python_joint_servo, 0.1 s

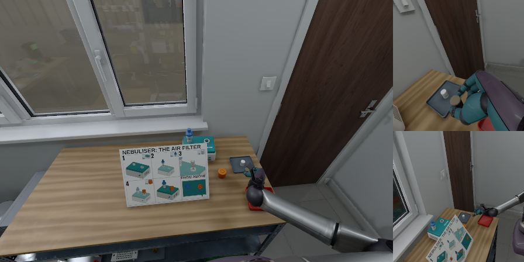R joints 86 95 68 125 8 -65 -22, 534 -183 977, 76 22 -61, 29 -96 1, 11, tips 15 28 124, 15 62 125, 6 45 63, -10 43 56, -22 42 51. Torso joints 798. Base. Camera 26 142 1694, 76 -9 -64, -11 -99 0
arm.servo_j([1.508, 1.666, 1.186, 2.178, 0.139, -1.128, -0.384])
arm.gripper.move(0.011)
arm.move_thumb(0.015, 0.028, 0.124)
arm.move_index(0.015, 0.062, 0.125)
arm.move_middle(0.006, 0.045, 0.063)
arm.move_ring(-0.010, 0.043, 0.056)
arm.move_little(-0.022, 0.042, 0.051)
torso.move(0.798)
base.move(0.000, 0.000, 0.000)

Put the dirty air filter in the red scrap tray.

arm.servo_j([1.679, 1.699, 1.094, 2.278, 0.042, -1.241, -0.318])
arm.gripper.move(0.000)
arm.move_thumb(0.016, 0.040, 0.121)
arm.move_index(0.017, 0.051, 0.122)
arm.move_little(-0.021, 0.042, 0.051)
